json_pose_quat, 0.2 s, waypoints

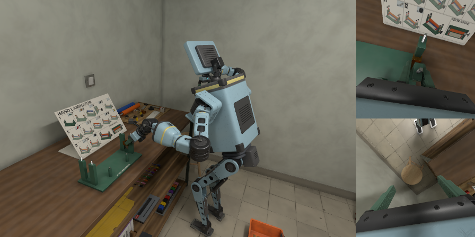R 386 -333 221, 1 0 -100, 17 99 1, 110. L 331 582 89, 68 19 -71, 27 -96 0, 24. Base. Camera -516 1241 719, 55 -73 -41, -79 -62 5
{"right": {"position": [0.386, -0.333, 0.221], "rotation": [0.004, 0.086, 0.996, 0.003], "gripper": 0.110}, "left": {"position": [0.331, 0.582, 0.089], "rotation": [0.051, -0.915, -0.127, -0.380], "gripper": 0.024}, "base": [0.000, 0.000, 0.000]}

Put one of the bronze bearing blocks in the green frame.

{"left": {"position": [0.331, 0.582, 0.069], "gripper": 0.000}}
